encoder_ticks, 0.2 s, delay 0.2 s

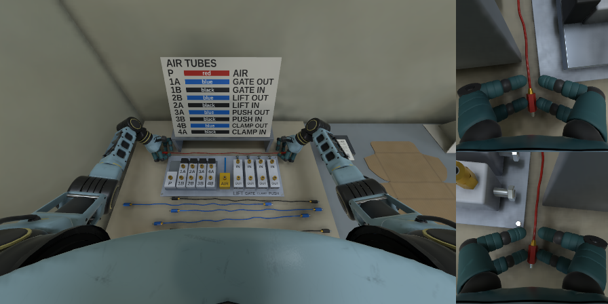R joints 27 26 -19 58 58 -83 -9, 493 -257 2, -4 45 -89, 99 10 1, 14, tips 19 -15 109, 19 15 109, -19 14 107, -19 -14 107. L joints 29 25 -12 51 54 -86 -17, 493 294 2, -5 -45 -89, -99 12 0, 13, tips 19 15 109, 19 -14 109, -19 -14 107, -19 14 107. Torso joints 818. Base. Head 0 60. Camera 114 0 681, 50 0 -87, 0 -100 0
2354,2339,1834,2704,2712,1103,1945,14,19,-15,109,19,15,109,-19,14,107,-19,-14,107,2379,2330,1910,2628,2665,1067,1852,13,19,15,109,19,-14,109,-19,-14,107,-19,14,107,818,0,0,2048,2048,2733

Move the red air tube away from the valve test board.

2348,2347,1840,2729,2717,1087,1958,14,19,-15,109,19,16,109,-19,16,111,-19,-17,111,2369,2337,1917,2655,2672,1049,1864,14,19,15,108,19,-14,108,-19,-19,112,-19,18,112,816,0,0,2048,2047,2733
